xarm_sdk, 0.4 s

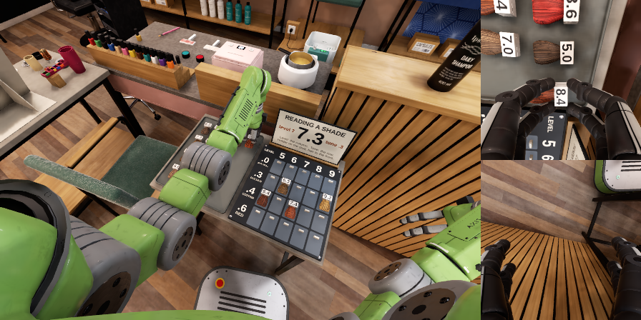R 357 -504 75, 0 0 -100, 0 100 0, 126, tips 18 -74 147, 18 74 147, -18 74 147, -18 -74 147. L 640 63 46, 0 0 -100, 98 -18 0, 14, tips 19 15 146, 18 -15 147, -18 -14 146, -18 15 146. Base. Head 10 56. Camera 104 11 684, 54 10 -83, 18 -98 0
right.set_servo_cartesian([357.3, -504.3, 74.8, 179.9, -0.1, 180.0])
right.set_gripper_position(850)
right.move_thumb(18.5, -73.8, 146.7)
right.move_index(18.4, 73.6, 146.7)
right.move_middle(-18.4, 73.6, 146.7)
right.move_ring(-18.4, -73.6, 146.7)
left.set_servo_cartesian([639.6, 63.5, 45.9, 179.9, 0.1, 79.8])
left.set_gripper_position(94)
left.move_thumb(18.7, 14.7, 146.4)
left.move_index(18.4, -15.3, 146.7)
left.move_middle(-18.4, -14.3, 146.4)
left.move_ring(-18.4, 15.4, 145.8)
base.move(0.0, 0.0, 0.0)
head.move(10.4, 56.3)

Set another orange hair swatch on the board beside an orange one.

right.set_servo_cartesian([356.9, -504.4, 74.9, 179.9, 0.0, 180.0])
left.set_servo_cartesian([572.8, 4.8, 63.7, 179.9, 0.1, 78.9])
left.set_gripper_position(0)
left.move_thumb(18.6, 12.9, 145.8)
left.move_index(18.4, -13.3, 146.3)
left.move_middle(-18.4, -13.2, 146.3)
left.move_ring(-18.4, 14.4, 145.8)
base.move(0.0, -0.1, 0.0)
